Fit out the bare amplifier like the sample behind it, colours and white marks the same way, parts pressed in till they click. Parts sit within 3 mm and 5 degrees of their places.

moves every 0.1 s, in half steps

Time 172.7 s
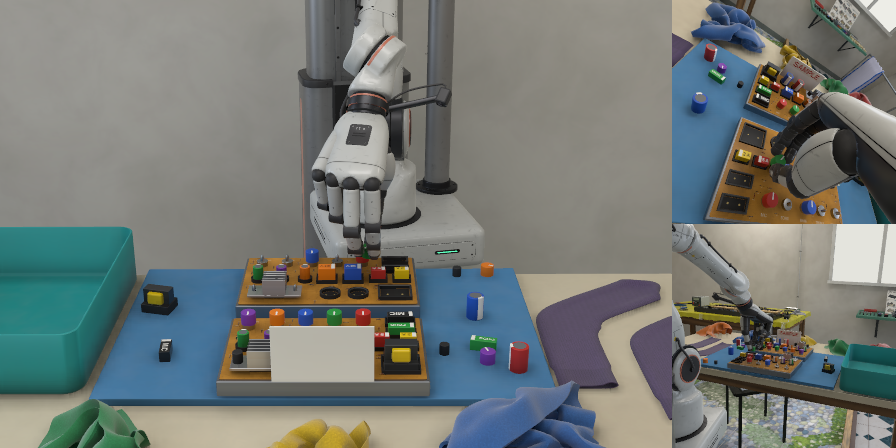C522 R509646600500600500476500403010t522552676i534583678m509582677r486561580l469559572e519546730

R479500523500470500500
R479500523500472500500
R479500523500472500500
R477500523502472500500
R477500523502470500500
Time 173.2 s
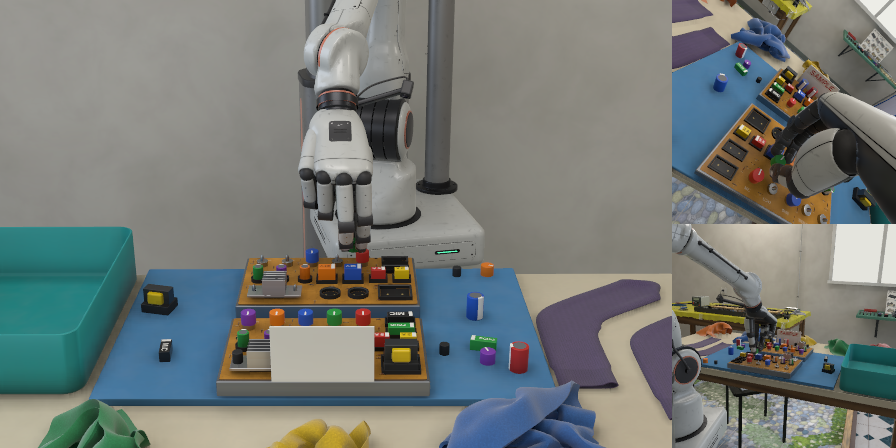C522 R503646607500600500504500400010t522552676i534583678m509582677r486561580l469559572e524547733

R477500525500468500500
R477502527500466500500
R479508523502468498500
R483516517502476498500
R488520510502486500500
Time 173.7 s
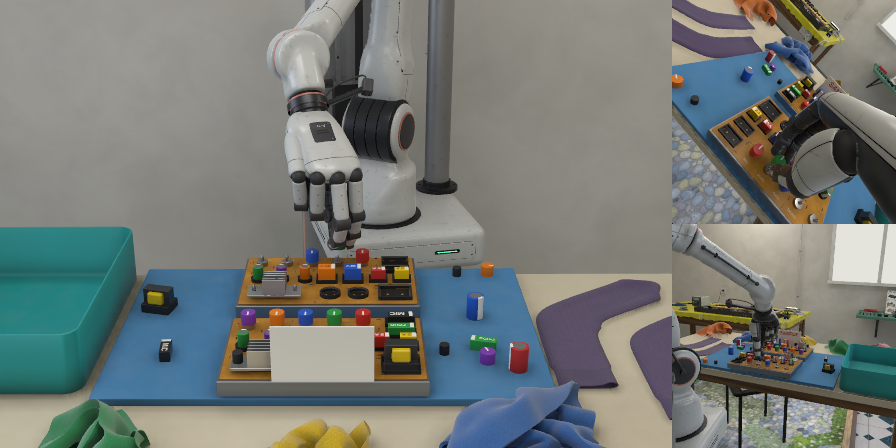C522 R497648612500600499531499405010t522552676i534583678m509582677r486561580l469559572e527546728

R496514506502494500500
hold
R500500500
hold
hold
hold
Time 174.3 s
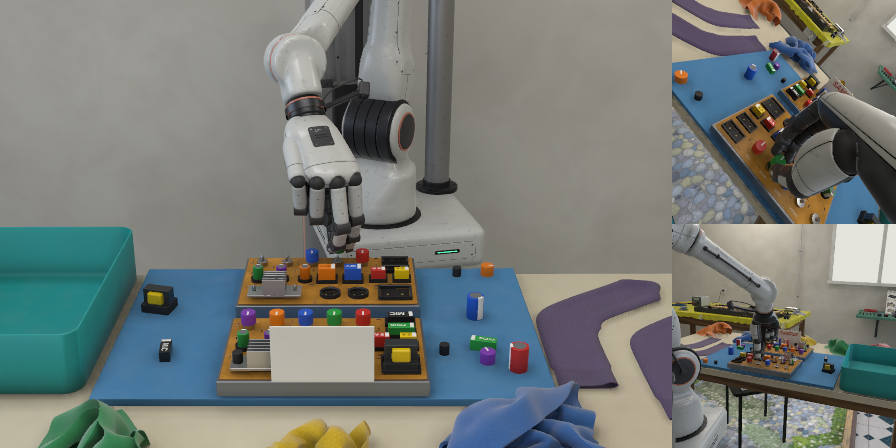C522 R497650613500600500532500405010t522552676i534583678m509582677r486561580l469559572e526546726

R500500500
R500500498
hold
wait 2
R498502504496496498500
R496506504492494496500
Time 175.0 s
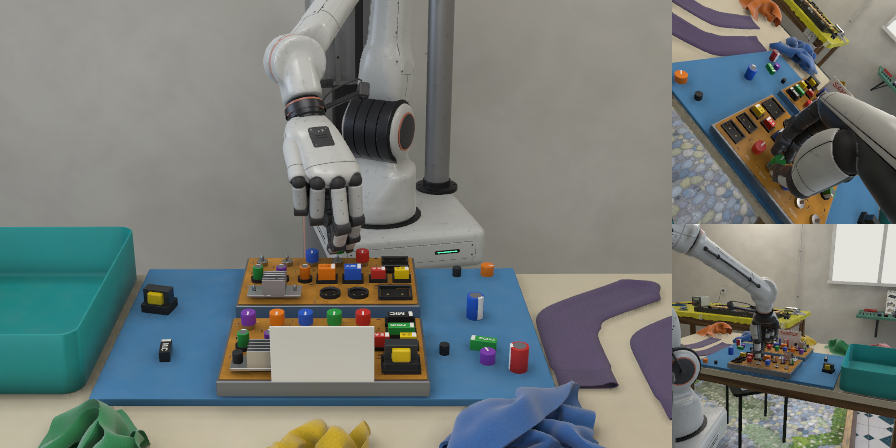C522 R497650613501600499533499406010t522552676i534583678m509582677r486561580l469559572e526546726

R496510502494498496500
R498516502498500498500
R500514502
R500508500
R500504500i497485494
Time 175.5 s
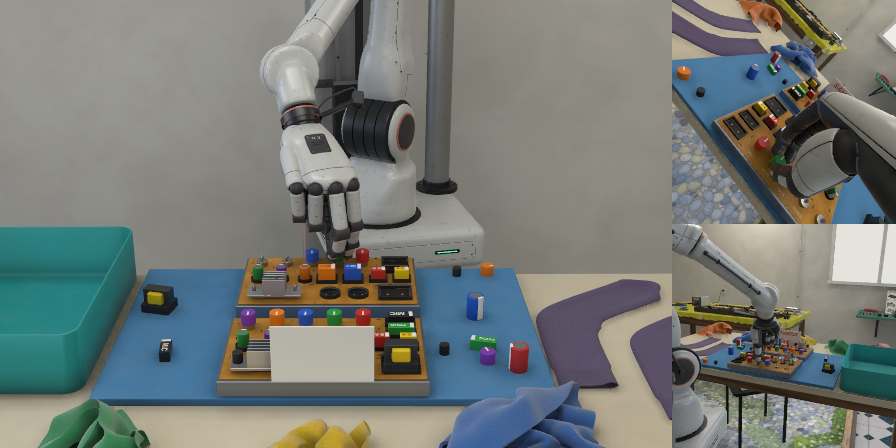C522 R497653613503600496534495406010t522552676i534583678m509582677r486561580l469559572e526545725

hold
hold
hold
R500506500
R500514502
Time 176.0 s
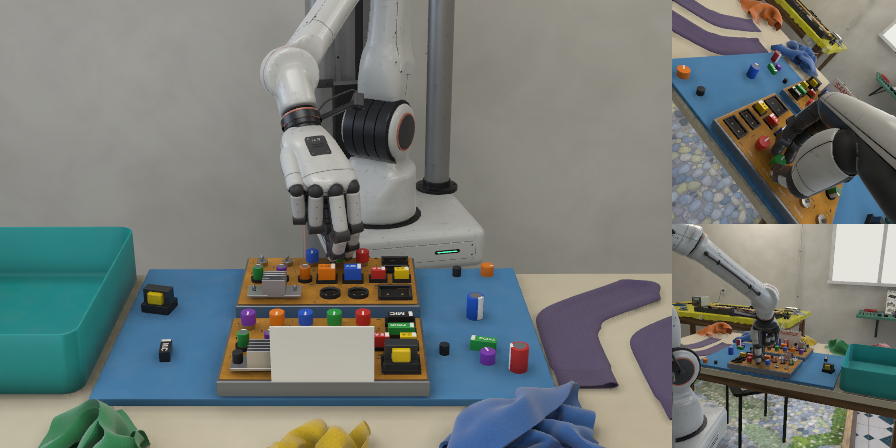C522 R497654613502600496534495406010t522551676i534582677m509582677r486561580l469559572e526545724

R500516502
R500518502
R500518502
hold
Rt503527490i497487496
hold
R500514502t502520493i498490497m499491496
R500506500t500507498i499496499m500497499
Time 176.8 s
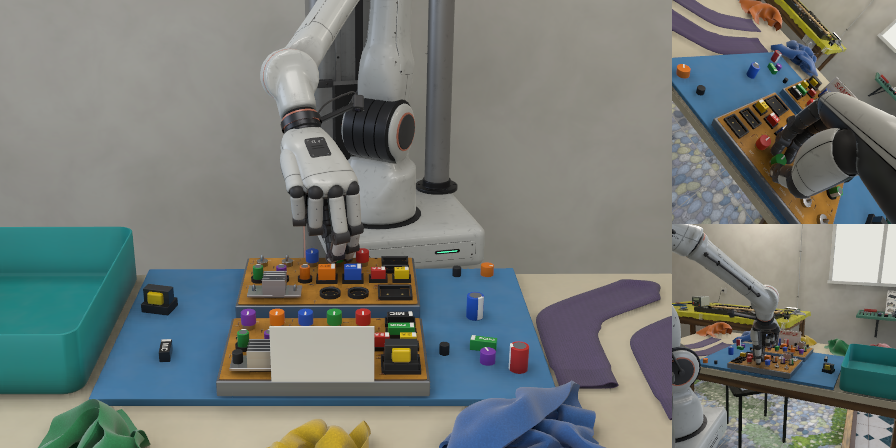C522 R497654613503600496534495406009t522552676i534583678m509581677r486561580l469559572e526545724

R500498500t500499500i500500499m500501500
R500496500t500498500i500501499
R502494500t500498500i500501500m500501500
R506470494t500498500i500502500m500502500
R515450481500502500500t500495500i499506500m500506500r500499502l500499502
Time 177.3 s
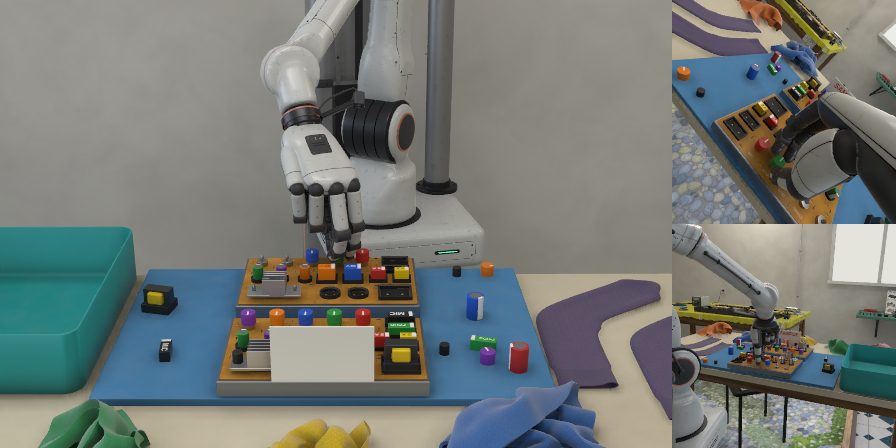C522 R497651612502600496534496406016t521548676i535585678m509584677r486561580l469559572e526545725

R538456453500510500500t500493500i499506500m500508500r500498506
R564476424502514500500i499505500r500498505l501497507
R575490409502516500500r500498509l501499505
R577496405500516500500m500501501l501499503
R579498403498516500500r500499507l501498504
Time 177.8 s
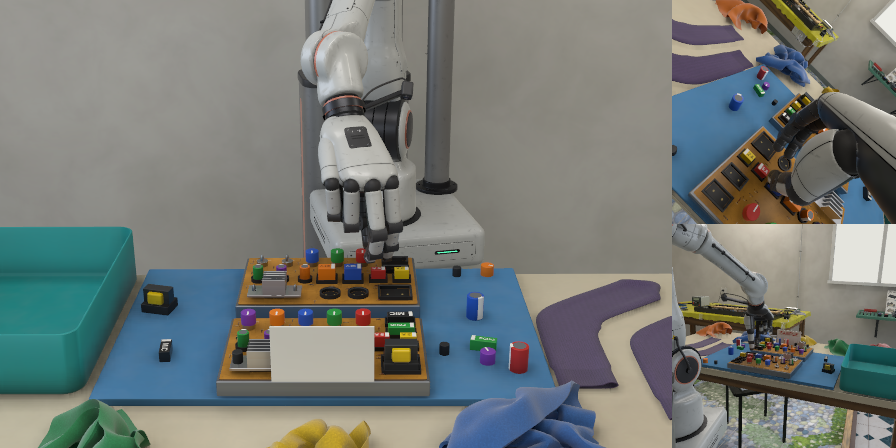C522 R513645592501600499522499402029t521541676i534591677m509592677r486557590l469557579e519544719

R579500407498516500500t500500501i500501501r500500503l501498504
R581500405496518500500r500500503
R579498405496518500500l500500502
R581498405498516500500l500501502
R579500407498516500500
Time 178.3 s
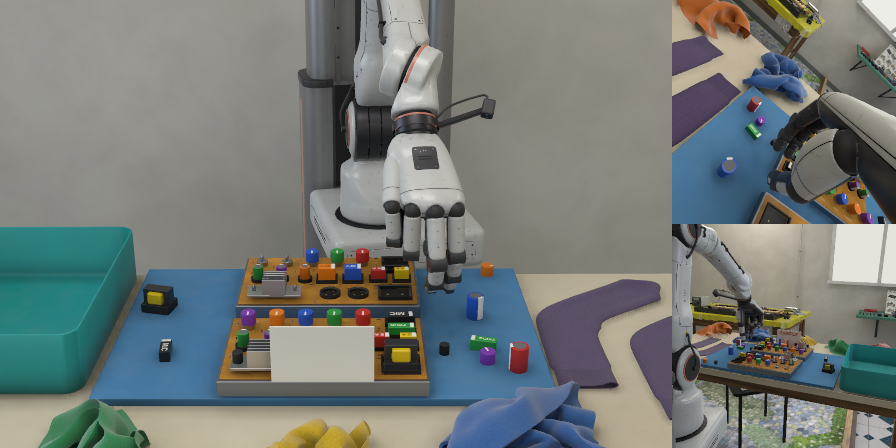C522 R535645566500600501506501400030t521541677i534592678m509592678r486557594l470555583e519545696

R577500407496516498500
R577500407496516498500
R571506412498516500500
R563514422498514500500
R538524453498508500500
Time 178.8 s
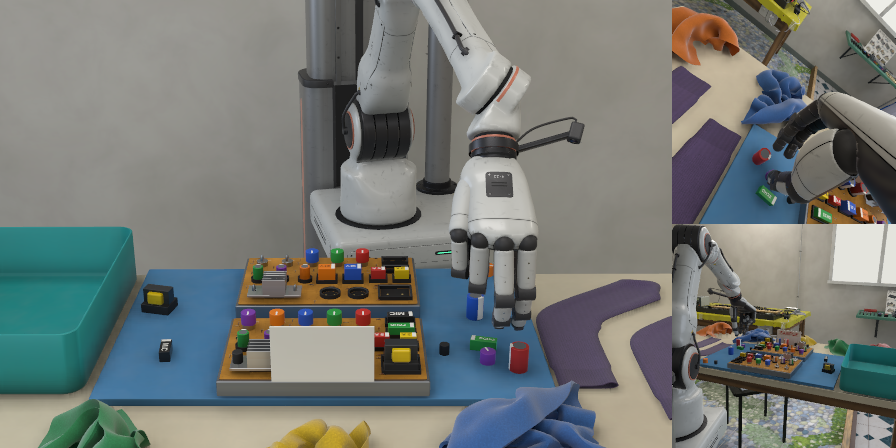C522 R555647542500600502491502400030t521541677i534592678m509592678r486557594l470555584e528553671

R517530479496504500500
R504520492
hold
hold
hold
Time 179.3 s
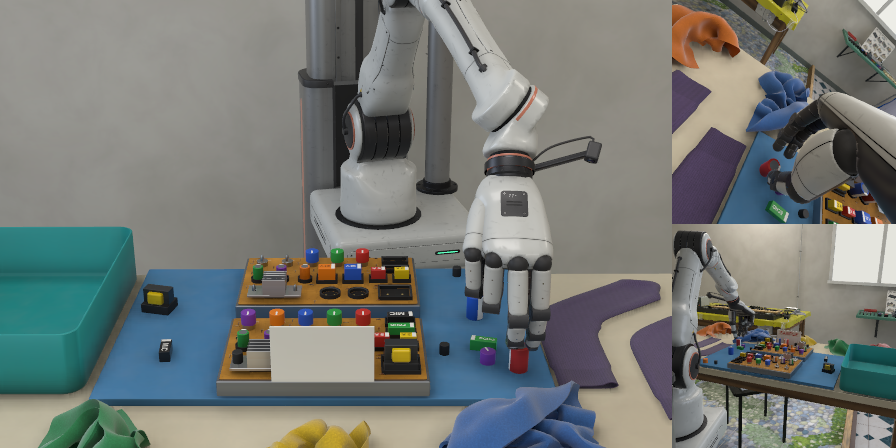C522 R557651539500600500490500401030t521541677i534592678m509592678r486557594l470555584e529555668

R498500502
hold
R498508502
R496522504
R496530504
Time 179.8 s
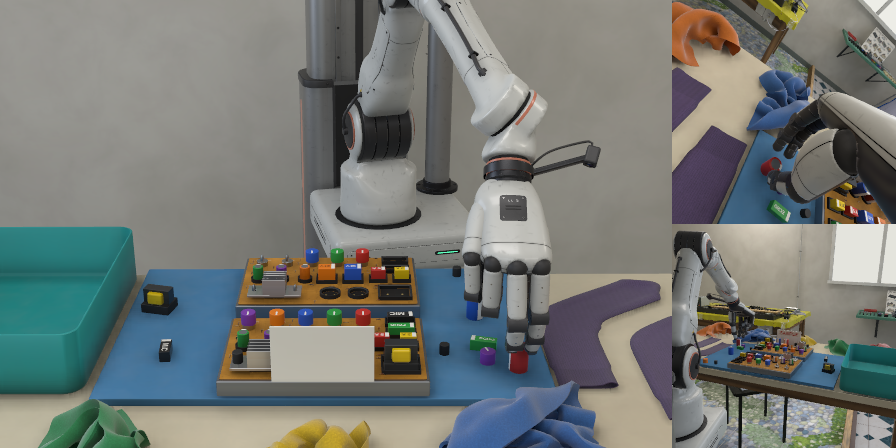C522 R557654539500600500490500401030t521541677i534592678m509592678r486557594l470555584e530555667

R498524502
R500514502
hold
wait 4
R498498502
hold
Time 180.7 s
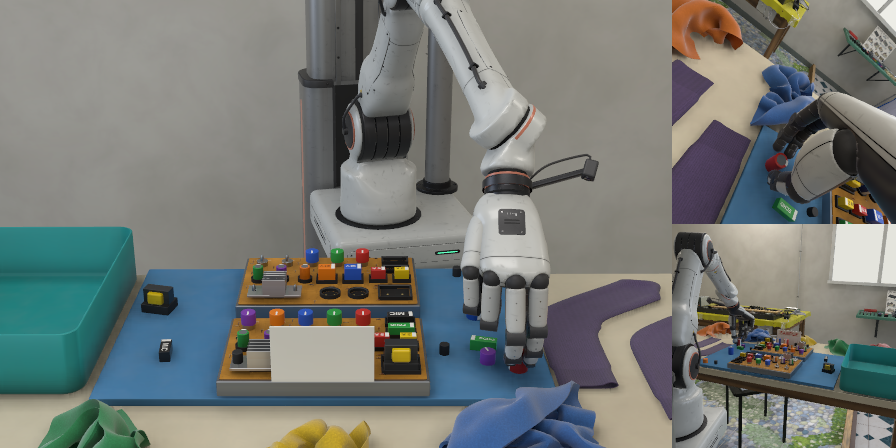C522 R557657539500600500490500401030t521541677i534592678m509592678r486557594l470555584e530556666

hold
R498498502t500506500i500494500m500494500
R498500502
Rt500506500i500493500m500494500
Rt500506500i500493500m500494500
Rt500501499i500498499m500499499
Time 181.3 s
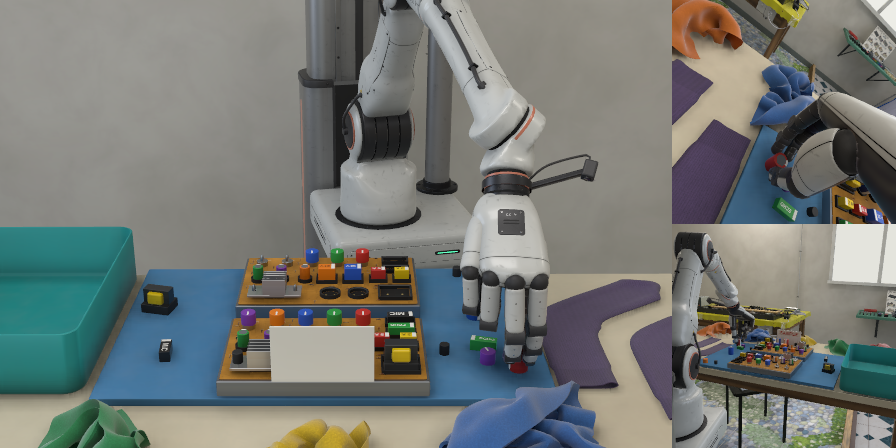C522 R557658539500600500490500401018t521547678i534586679m509585679r486557594l470555584e530556666

Rt501512496i499494497m500495497r500500498l500500499
Rt502523492i498489496m499491495r500500496l501500496
R498494502t503531489i497485495m499487494r500500496l501501496
R496470504500502500500r500500496l501501496
R490444508500508500500i497484494m500487494r500500496l501501496
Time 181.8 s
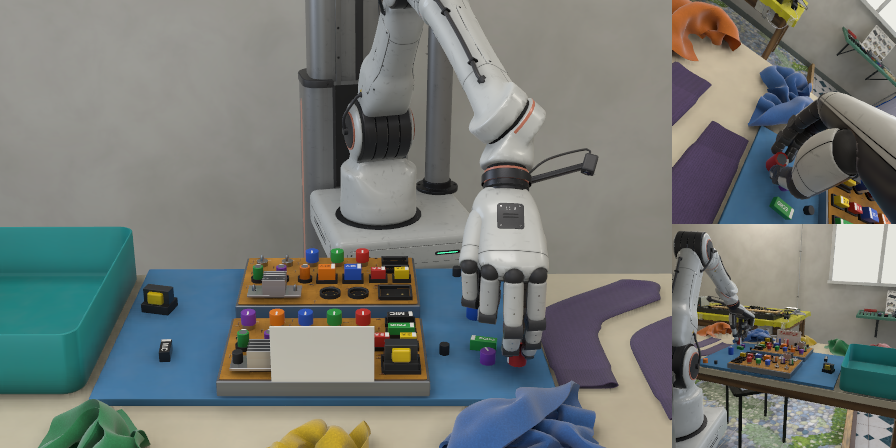C522 R556654540500600500488500401014t521550676i534586678m508584677r486557589l470556580e529555667

R471434521500520500500r500500496
R449440536500532500500r500501496l500501497
R436458548500542500500r499501496l500501497
R430480552502548500500
R426494553502550502500r499501496l500501497
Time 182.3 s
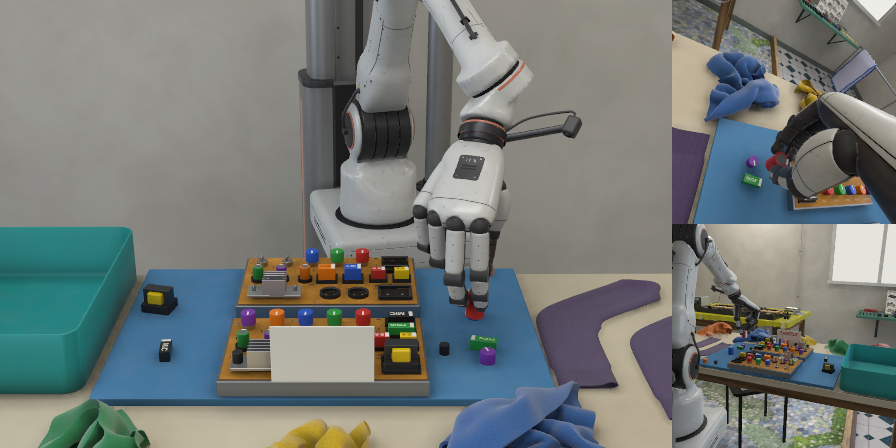C522 R541643551501600499454500411014t521549676i534585678m509584677r486558583l470558575e526550679

R426498553502548502500
R426500556502550502500
R428500554504550502500t504528489r500502498l500501499
R428500554504548504500
R428500554504548504500
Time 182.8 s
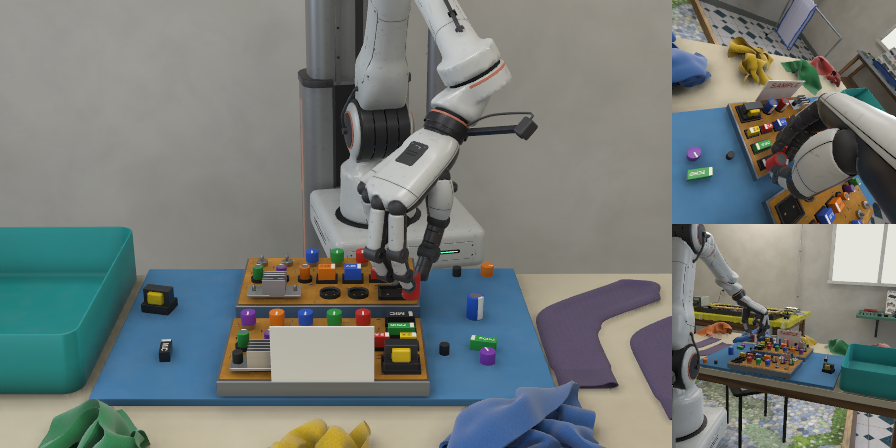C522 R522643565501600499419500442014t521550676i534585678m509584677r486560580l469559572e523547686

R428500552504548502500
R426500554502550502500
R426500554502550502500
R428502554504550502500
R432508550504546502500
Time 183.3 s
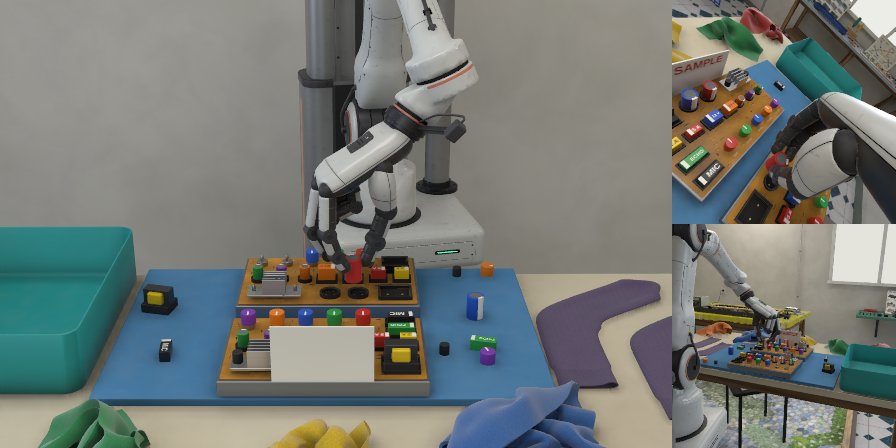C522 R502643580501600499401501485014t521550676i534585678m509584677r486560580l469559572e521546688

R441516542504538502500
R461526529502526502500
R482532515502514502500
R494522506
hold
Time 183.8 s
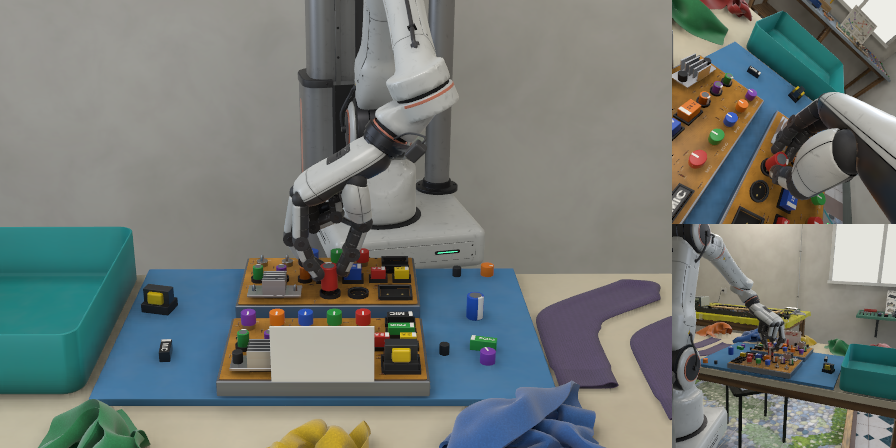C522 R495649585500600500400500502014t521550676i534585678m509584677r486560580l469559572e520547686

Rt505528490i496483494r500501499
hold
R500500502
R502502502498508502500
R502504504496514504500
